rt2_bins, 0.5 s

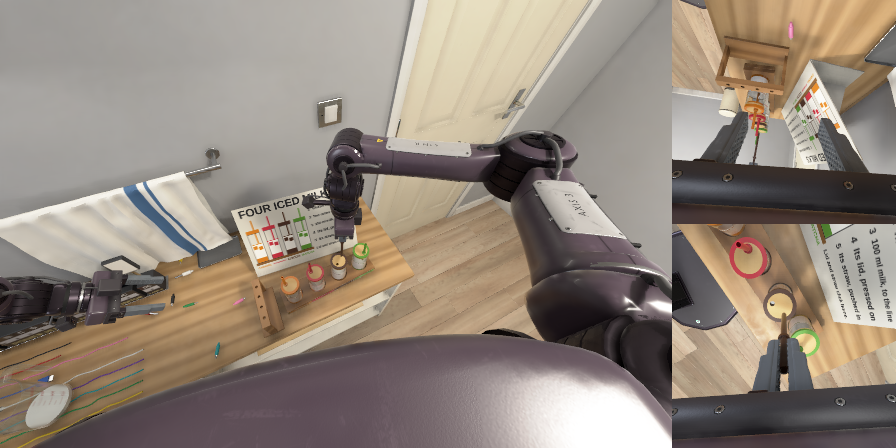R 463 -92 281, 1 0 -100, 98 -17 1, 7. L 393 407 256, 18 -69 -70, 95 30 -5, 70. Base. Camera 127 -11 832, 57 -10 -82, -18 -98 0

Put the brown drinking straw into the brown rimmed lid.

0 118 141 113 128 130 128 245 128 128 128 128 128 128 93 128 128 128
